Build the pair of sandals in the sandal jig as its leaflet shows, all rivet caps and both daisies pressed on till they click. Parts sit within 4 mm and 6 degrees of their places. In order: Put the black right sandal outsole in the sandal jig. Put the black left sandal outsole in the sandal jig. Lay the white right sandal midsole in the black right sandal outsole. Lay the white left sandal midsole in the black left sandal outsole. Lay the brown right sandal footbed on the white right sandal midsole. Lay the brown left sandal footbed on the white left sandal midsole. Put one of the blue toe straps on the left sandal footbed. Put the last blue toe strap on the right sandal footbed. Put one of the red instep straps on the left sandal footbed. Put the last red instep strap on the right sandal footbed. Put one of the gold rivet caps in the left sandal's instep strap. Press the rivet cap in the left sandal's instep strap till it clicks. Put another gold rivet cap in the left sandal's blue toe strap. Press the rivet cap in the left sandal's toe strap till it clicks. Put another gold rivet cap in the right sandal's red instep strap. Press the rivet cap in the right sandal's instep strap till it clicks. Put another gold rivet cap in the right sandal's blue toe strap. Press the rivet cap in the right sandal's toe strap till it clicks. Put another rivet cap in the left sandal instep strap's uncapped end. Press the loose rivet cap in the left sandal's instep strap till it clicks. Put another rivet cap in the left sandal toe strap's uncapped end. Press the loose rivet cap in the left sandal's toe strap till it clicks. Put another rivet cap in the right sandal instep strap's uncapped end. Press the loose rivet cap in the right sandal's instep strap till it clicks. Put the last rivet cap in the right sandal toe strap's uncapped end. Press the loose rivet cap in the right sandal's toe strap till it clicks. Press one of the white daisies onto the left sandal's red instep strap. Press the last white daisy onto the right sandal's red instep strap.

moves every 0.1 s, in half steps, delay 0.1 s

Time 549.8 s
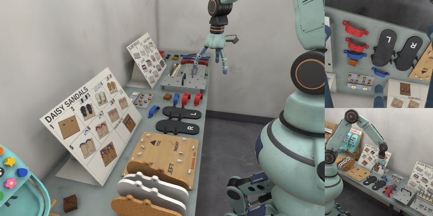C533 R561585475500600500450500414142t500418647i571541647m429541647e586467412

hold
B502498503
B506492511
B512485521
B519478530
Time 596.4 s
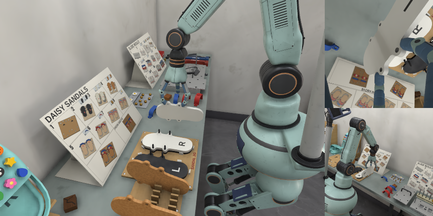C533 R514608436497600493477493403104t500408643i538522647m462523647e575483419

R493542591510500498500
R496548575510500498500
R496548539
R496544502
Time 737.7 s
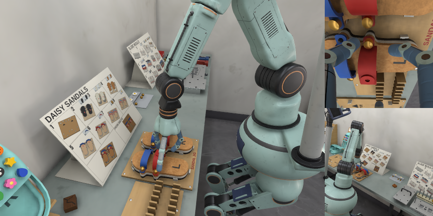C533 R504629384497600493572497430104t500456651i521513646m404556628e551494405

R496448566498516499500t500519497
R493478591500522500500t500514497
R491494603501522498500
R491498606501524498500t500503499
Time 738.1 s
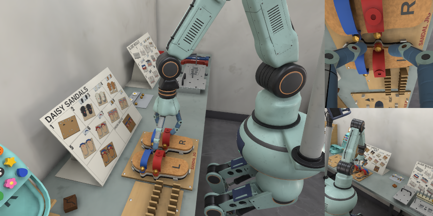C533 R503618398497600493563497423093t500472648i521513646m404556628e560489412

R491500606501524498500
R491502606504524498500
R492502604504524498500
R492500604503524500500
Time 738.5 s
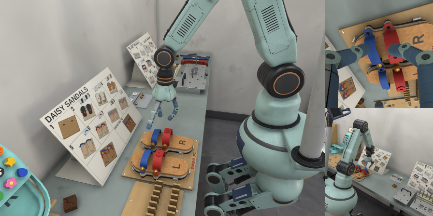C533 R502618421497600494548496413091t500475647i521513646m404556628e560489419

R491500603503524500500
R491500606503524500500
R491502606503524500500
R491502606503524500500
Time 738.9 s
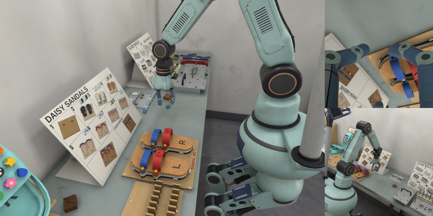C533 R500618444496600495532496405091t500475647i521513646m404556628e558491426

R489502604501526498500
R482504603502528501500
R470510596502530501500
R456516591503534500500
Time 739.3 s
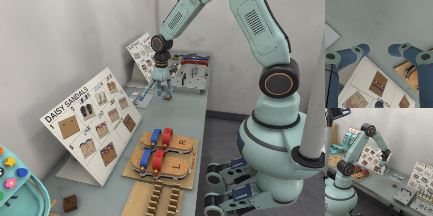C533 R498618467495600496512496401091t500475647i521513646m404556628e554496435

R436524577503538500500
R422532560502540501500
R415536540502540501500
R407538528502540501500
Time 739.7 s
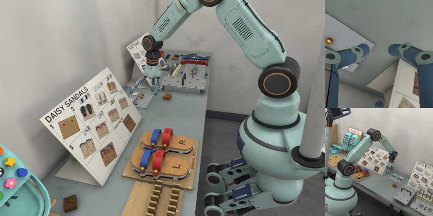C533 R485623484495600497485497401091t500475647i521513646m404556628e544507445

R405542521500538503500
R415546516500534503500
R440546512502526504500
R468542504502514504500
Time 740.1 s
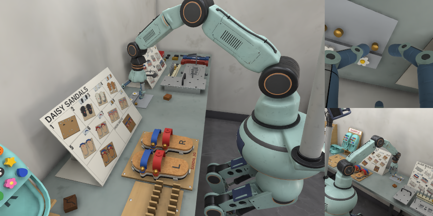C533 R466632490495600499457497410091t500475647i521513646m404556628e532525450

R486526501
hold
R498500499
R500500497500500500500
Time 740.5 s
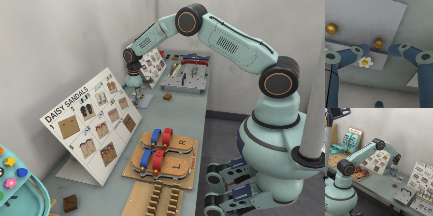C533 R462638491493600500451497413091t500475647i521513646m404556628e529531451

hold
R500502500
R499514502
R497526500
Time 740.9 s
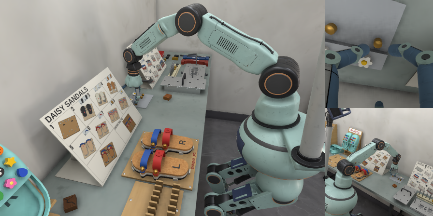C533 R462638491493600500451497413091t500475647i521513646m404556628e529531451

R497526500
R500520500
R502510501
hold
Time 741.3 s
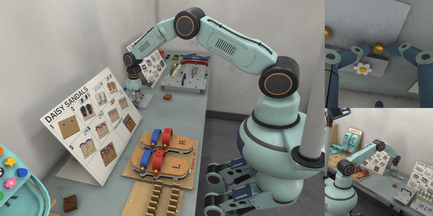C533 R461644491493600500451497413091t500475647i521513646m404556628e527534452

R500500500
hold
Rt500511500i492495501
Rt500515499i492495500
Rt500516499
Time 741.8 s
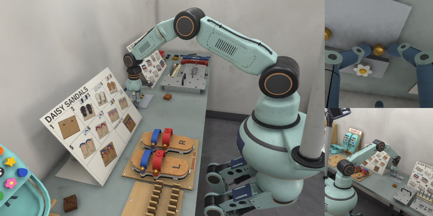C533 R461644491493600500451497413086t500480647i518511647m404556628e527534452

Rt500507499i494497499
Rt500502498i493495498
Rt500498497i491491497
Rt500495497i490489496
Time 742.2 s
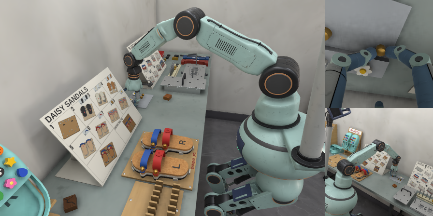C533 R461644491493600500451497413079t500487647i514510648m404556628e527534452

Rt500495497i491488495
Ri494489494
Rt500504499i499493495
hold
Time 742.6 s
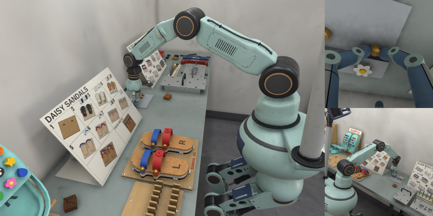C533 R461644491493600500451497413079t500477645i508503645m404556628e527534452

hold
R500486500
R504470498
R528458492
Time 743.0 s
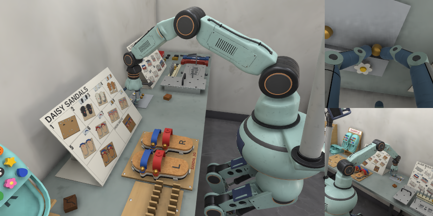C533 R461642491493600500451497413080t500479646i511504644m404556628e528533452

R553454487
R575458483
R590464478
R595466469498496499500
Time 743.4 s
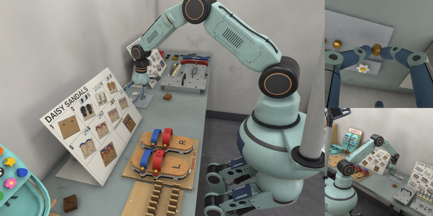C533 R474633488492600500451497413080t500479646i511504644m404556628e535520449

R593468459498492499500
R578474440500484497500
R561480420500476497500
R537486405500466497500
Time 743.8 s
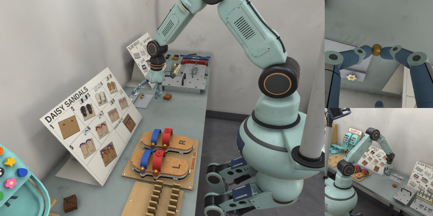C533 R493626476492600500460497409080t500479646i511504644m404556628e547504442

R515492400500460497500
R499498397500458497500
R493500391500456497500
R492500390498456499500
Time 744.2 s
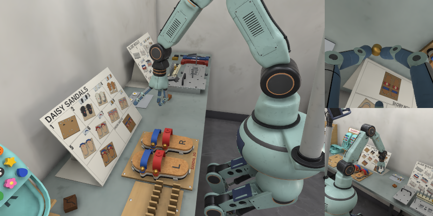C533 R495625454494600499488498401080t500479646i511504644m404556628e551497432

R492500393498456499500
R492500396498458499500
R490500392497458500500
R492500390497456500500
